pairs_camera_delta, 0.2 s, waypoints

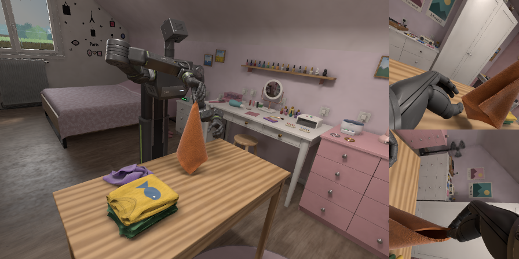R 14 -125 912, -10 91 -40, 97 0 -25, 0, tips 11 31 105, 14 42 105, 4 43 107, -10 38 102, -23 39 92. L 89 13 1100, -66 50 -56, -74 -31 59, 20, tips 13 -24 104, 17 -56 105, 3 -57 105, -10 -57 102, -23 -59 91. Base. Camera 1387, 8 -92 -37

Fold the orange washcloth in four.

R: position x=+0 y=+0 z=+0 thumb thumb_x=+4 thumb_y=+19 thumb_z=-8 index index_x=+2 index_y=-11 index_z=-4 middle middle_x=-1 middle_y=-7 middle_z=-3 ring ring_x=+0 ring_y=+0 ring_z=+0 little little_x=+0 little_y=+0 little_z=+0 | L: position x=-26 y=+5 z=-26 rotation rx=-0.9 ry=+0.1 rz=+0.9 grip=-3 thumb thumb_x=+0 thumb_y=-1 thumb_z=+0 index index_x=+0 index_y=+0 index_z=+0 middle middle_x=+0 middle_y=+0 middle_z=+0 ring ring_x=+0 ring_y=+0 ring_z=+0 little little_x=+0 little_y=+0 little_z=+0 | base forward=+0 left=+0 turn_left=+0.0
